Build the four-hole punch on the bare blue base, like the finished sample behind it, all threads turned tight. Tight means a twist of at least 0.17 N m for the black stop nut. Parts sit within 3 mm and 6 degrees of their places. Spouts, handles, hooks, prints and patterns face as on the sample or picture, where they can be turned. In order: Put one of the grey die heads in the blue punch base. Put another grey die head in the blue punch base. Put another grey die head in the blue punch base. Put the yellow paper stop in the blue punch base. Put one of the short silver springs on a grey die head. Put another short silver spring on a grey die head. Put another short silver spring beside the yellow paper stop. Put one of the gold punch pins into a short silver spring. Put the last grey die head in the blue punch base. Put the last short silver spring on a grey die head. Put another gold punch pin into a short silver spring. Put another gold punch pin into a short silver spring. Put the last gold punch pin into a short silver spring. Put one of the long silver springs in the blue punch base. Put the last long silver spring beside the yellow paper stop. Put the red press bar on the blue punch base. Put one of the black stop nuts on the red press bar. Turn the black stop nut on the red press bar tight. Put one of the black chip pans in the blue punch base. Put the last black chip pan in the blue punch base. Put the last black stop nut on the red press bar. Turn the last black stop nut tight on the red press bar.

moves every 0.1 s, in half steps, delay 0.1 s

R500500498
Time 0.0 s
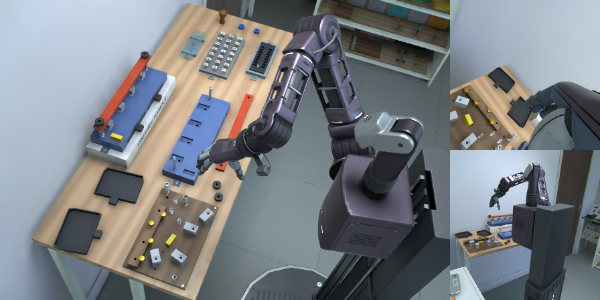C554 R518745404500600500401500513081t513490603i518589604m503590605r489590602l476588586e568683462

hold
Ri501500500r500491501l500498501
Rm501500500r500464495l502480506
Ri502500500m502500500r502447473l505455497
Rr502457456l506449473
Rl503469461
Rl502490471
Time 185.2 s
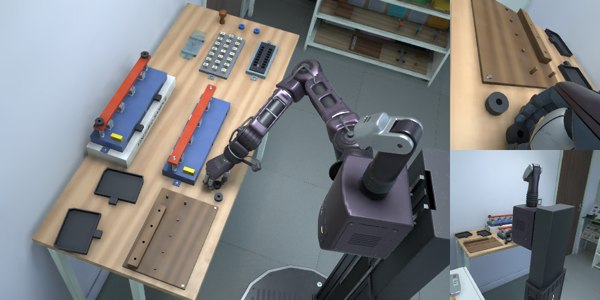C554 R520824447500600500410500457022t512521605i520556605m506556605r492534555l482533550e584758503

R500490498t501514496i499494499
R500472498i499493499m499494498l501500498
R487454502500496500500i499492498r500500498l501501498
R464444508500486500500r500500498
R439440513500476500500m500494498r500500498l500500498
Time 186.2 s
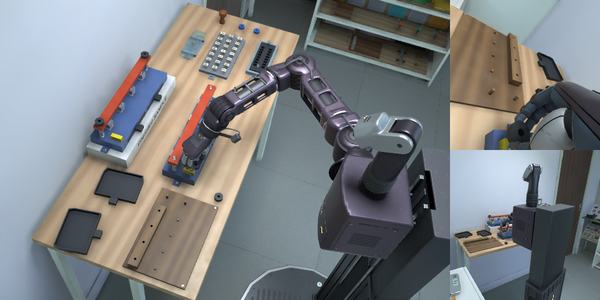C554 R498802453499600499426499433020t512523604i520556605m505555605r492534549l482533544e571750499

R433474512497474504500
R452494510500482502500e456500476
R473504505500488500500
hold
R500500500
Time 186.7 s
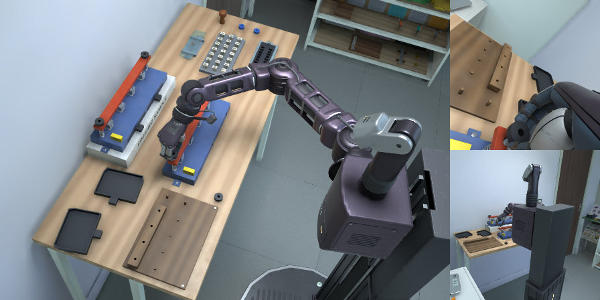C554 R485798456499600497439497421020t513523604i520556605m505555605r491535548l482534543e561750494

R502498498502500502500
hold
hold
hold
R504500499500502498500
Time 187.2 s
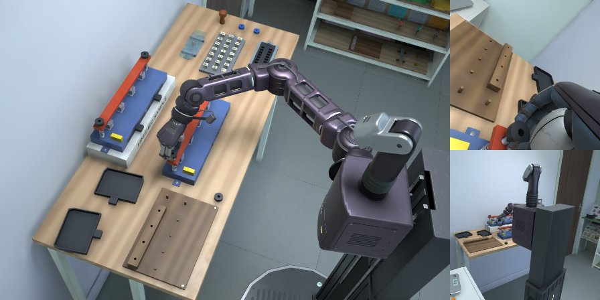C554 R485798456498600498440497420020t513523604i520556605m505555605r491535548l482534543e561750494

R506504501
R506506501500500498500
R506508501
R504508499500500498500
R502508498
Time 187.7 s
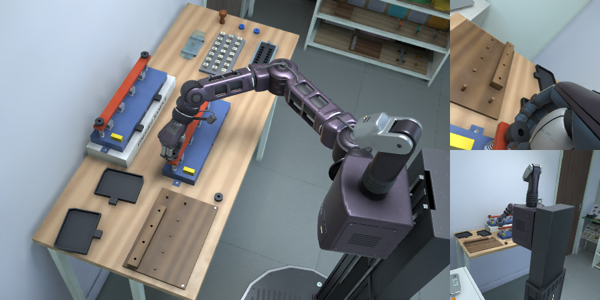C554 R486800456500600498439498421020t513523604i520556605m505555605r491535548l482534543e562751494

R501508496
R502508498
R502498498
hold
hold
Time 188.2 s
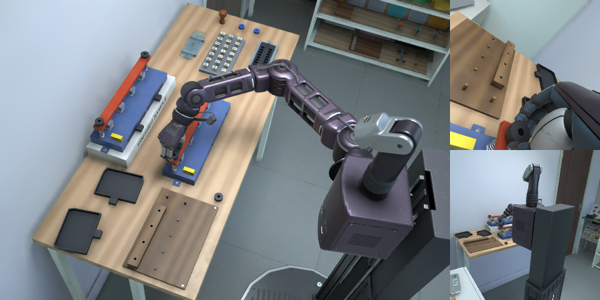C554 R486801456500600498439498421020t513523604i520556605m505554605r491535548l482534543e562751494

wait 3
Rt501509498i499494499m500497499r500501499
Rt500503500i500498500m500499500
Rt500499500i500501500m500501500r500499500
Rt500497500i500503500m500503500r500499500
Rt500495500i500505500m500505500
Rt500493500i500507500m500508500r500500503l500499503
Ri500504500m500506500r500499503
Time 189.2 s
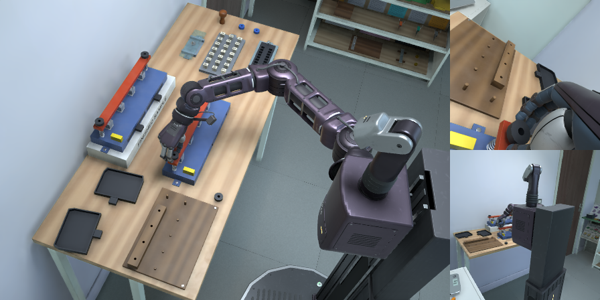C554 R486801456500600498439498421031t512518605i520562606m505560605r491535548l482534544e562751494

Rt500497500r500501504
Rr500500504l500499504
hold
R500500500r500499503
R496504511502500500500r500500502l501500501
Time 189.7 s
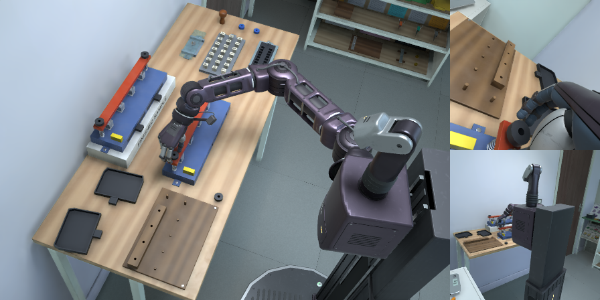C554 R486801457500600498439498421036t512515605i520564606m505564605r492534554l482532549e562751494

R491508527506500499500
R494506535r500500501
R503500537
R521498532i499497499
R535498520i499495499
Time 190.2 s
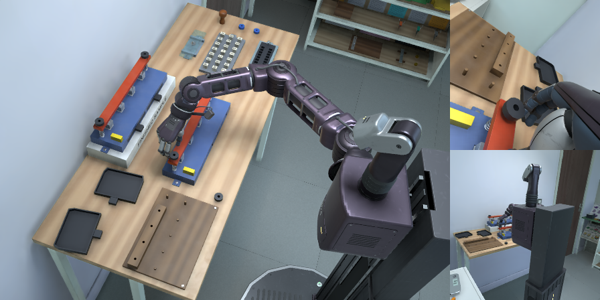C554 R485802465500600500439500421038t512515605i520568606m505564605r492534555l482532550e563752495

R543498500
R542500481500498500500i501495500
R538502468
R531504465i502502500
R520506455i501502500m503505501
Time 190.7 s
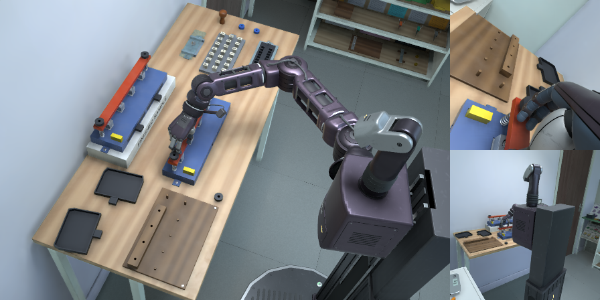C554 R494801464499600500438499422031t512515605i519561605m503554603r492534555l482532550e570751499

R504504446i501502500m503511503
R480504452m502517504
R461506471i500501500m502520504
R460506497m501512501e470498485
R467500514m500506501
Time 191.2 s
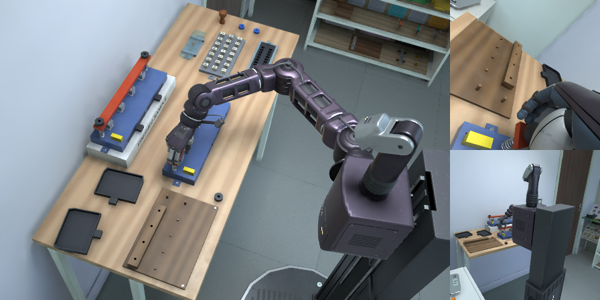C554 R489802456500600500439500421039t512515605i520563605m507570606r492534555l482532550e564752496

R474496522m499496500
R478496520m498493499
R487498528m499493499
R500500535i499497500
R521500532i499496500
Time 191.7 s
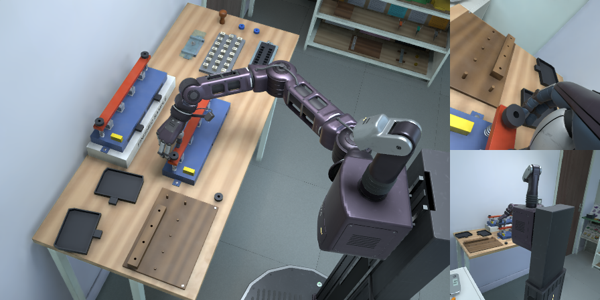C554 R484802463500600500439500421038t512515605i520567605m505564605r492534555l482532550e562752494

R535500519i499495500
R541498499i500494500
R538498480
R534500471
R531502465i502502500
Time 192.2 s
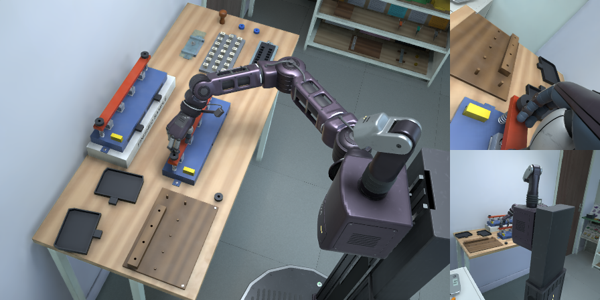C554 R492801465499600500438500422032t512515605i519561605m503558604r492534555l482532550e569752499

R522502455i501502500m501506501
R506502446i501502500m501512503
R480502454m502517504e472494487
R461504471i500501500m502519504e463496481
R458504497m502511501
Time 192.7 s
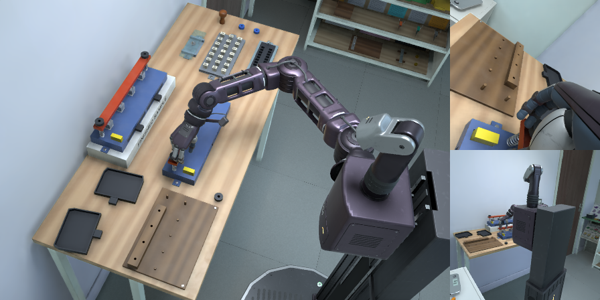C554 R492801456500600500439500421037t512515605i520563605m506566606r492534555l482532550e566751497

R465502514
R472498519m499496500
R478498520m498493499
R487498528
R500498535i499497500
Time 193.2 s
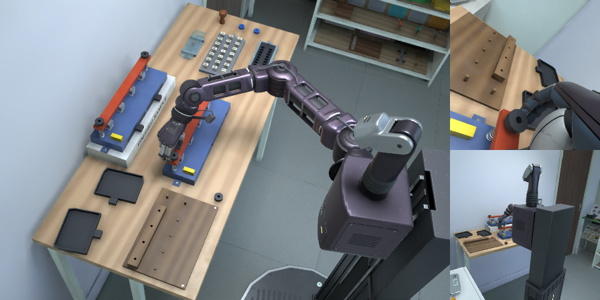C554 R484802461500600500439500421038t512515605i521567606m505565605r492534555l482532550e561752494

R521500532
R535500519i499495500m500499500
R541498499i500494499
R540498481
R536500470
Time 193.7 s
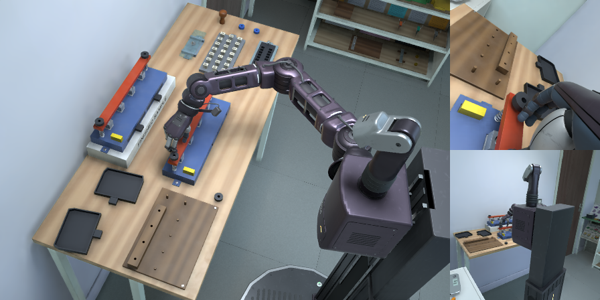C554 R491802466499600500438500421034t512515605i519559605m504563605r492534555l482532550e568752498

R529502465i502502501
R520504455i501503501m501506502
R505504450m502511503
R481506458m502512503
R462508473m502514503e461496481
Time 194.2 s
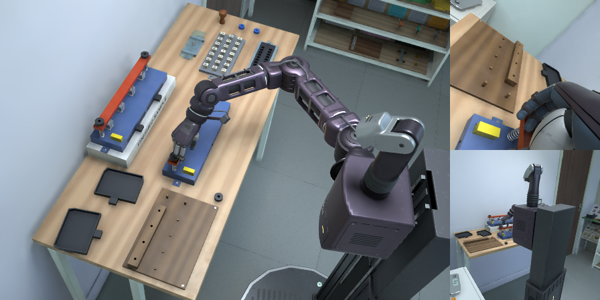C554 R494801457499600500439500421034t512515605i520563606m506560605r492534555l482532550e568752498

R455506490m501510502e459500478
R457500500m500506501e465504480
R477498502m499498500e480502488
Rm499495499
R503498496m499494499
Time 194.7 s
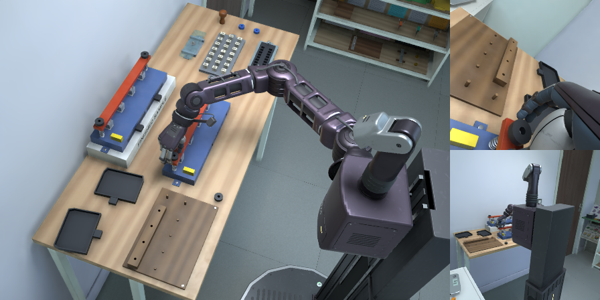C554 R486802457500600500439500421038t512515605i520563606m506567606r492534555l482532550e562752494

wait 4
R503498496
hold
hold
hold
R494498511
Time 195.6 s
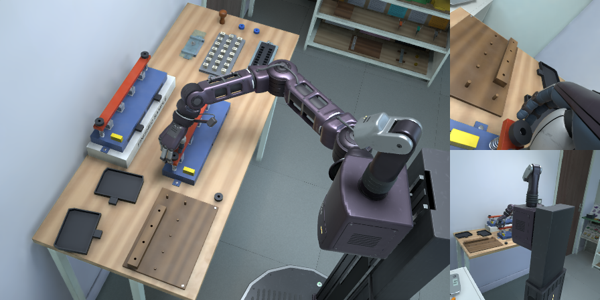C554 R486802456500600500439500421036t512515605i520563606m506564606r492534555l482532550e562752494

R489498527
R493500537
R503500539
R523500533
R537500521i499495499
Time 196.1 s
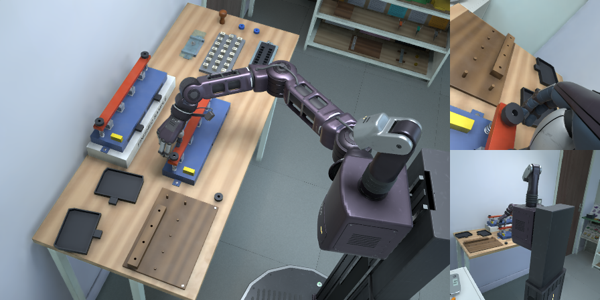C554 R485802464500600500439500421039t512515605i520568606m506564606r492534555l482532550e563752495

R545498500i500493499
R542498479
R536498468
R529502463i501501500m501502500
R516506456i501502500m501506501
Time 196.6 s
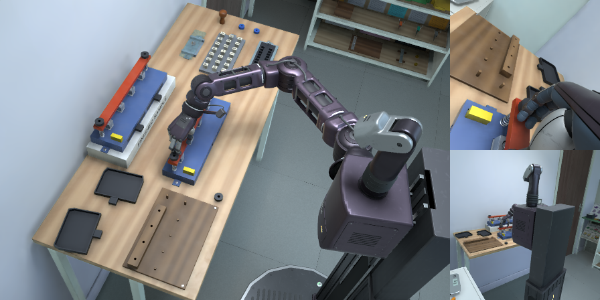C554 R494801463499600500438499421032t512515605i519561605m504557604r492534555l482532550e570751499

R496506455m501509502
R474506465m501511503
R460504483m501511503e463498481
R459502501m500507502
R467500514m499503500
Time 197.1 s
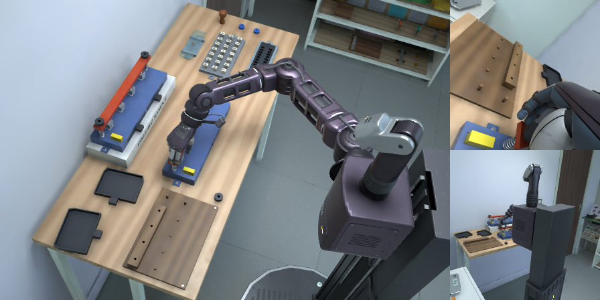C554 R490802456500600500439500421038t512515605i520563605m506567606r492534555l482532550e564751496

R476498522m499497499
R481498527i500500501m499496499
R494498533m500496499
R512500537i499497500
R530500528i499495500
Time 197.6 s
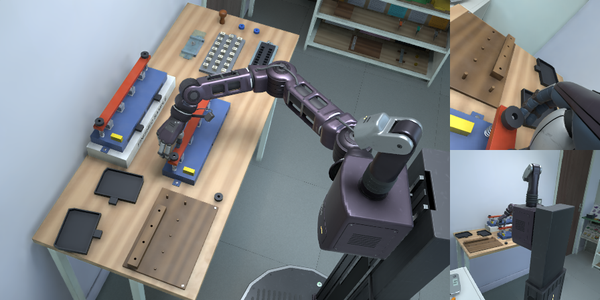C554 R484802463500600500439500421039t512515605i520568606m505565605r492534555l482532550e562752495

R543500510i500493499
R545498488i501493499
R539498473
R529498465
R522502459i501502500m501503501
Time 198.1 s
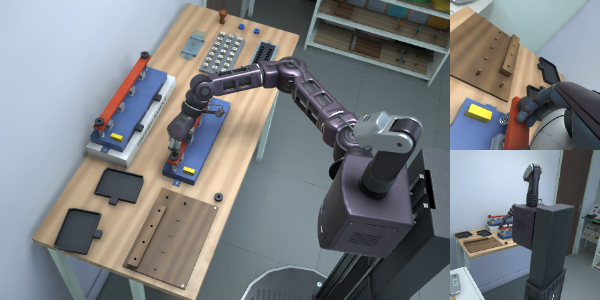C554 R493801464499600500438500421032t512515605i519560605m504559604r492534555l482532550e570752499

R506504454i500503501m501507503
R488506455m501509503e477494490
R477504459m501511503e466498484
R471504470m500514504e470502485
R467502492m500504501e474504485
